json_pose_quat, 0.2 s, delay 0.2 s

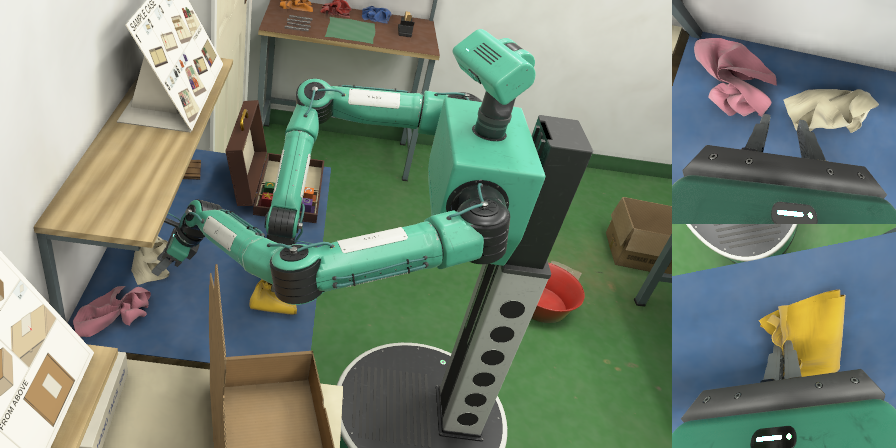R 509 79 800, 0 5 -100, -2 100 5, 3. L 806 122 863, 55 0 -84, 1 -100 1, 41. Base. Camera 417 1350 2007, -3 -79 -61, -99 -6 13
{"right": {"position": [0.509, 0.079, 0.800], "rotation": [0.001, -0.008, 1.000, 0.026], "gripper": 0.003}, "left": {"position": [0.806, 0.122, 0.863], "rotation": [0.001, 0.958, 0.005, 0.285], "gripper": 0.041}, "base": [0.000, 0.000, 0.000]}

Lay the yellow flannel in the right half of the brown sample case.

{"right": {"position": [0.509, 0.085, 0.842], "rotation": [0.000, 0.004, 1.000, 0.031], "gripper": 0.004}, "left": {"position": [0.805, 0.122, 0.863]}}
